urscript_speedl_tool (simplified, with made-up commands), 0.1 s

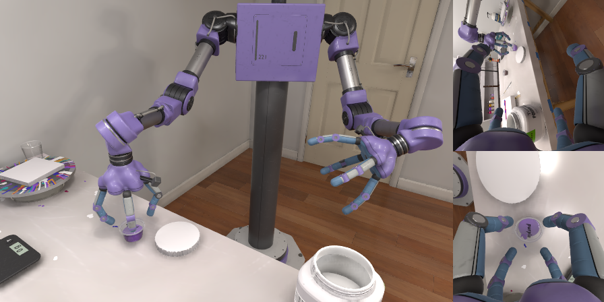R -278 556 724, 0 100 1, -94 1 -35, 89, tips 0 -55 178, 54 0 178, 0 54 178, -54 0 178. L 305 437 761, -87 49 -1, 19 36 91, 195, tips 0 110 179, 110 0 179, 0 -110 179, -110 0 179. Camera 637, 0 43 90, 100 -1 0

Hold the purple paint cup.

right: speedl(in_tool([-0.002, 0.001, 0.098, 0.00, 0.00, 0.00]), a=5)
right: rq_move(147)
right: set_thumb([0.000, -0.014, 0.016])
right: set_index([0.064, 0.000, 0.023])
right: set_middle([0.000, 0.064, 0.023])
right: set_ring([-0.064, 0.000, 0.023])
left: speedl(in_tool([0.000, 0.000, 0.000, 0.00, 0.00, 0.00]), a=5)
left: rq_move(0)
left: set_thumb([0.000, 0.000, 0.000])
left: set_index([0.000, 0.000, 0.000])
left: set_middle([0.000, 0.000, 0.000])
left: set_ring([0.000, 0.000, 0.000])
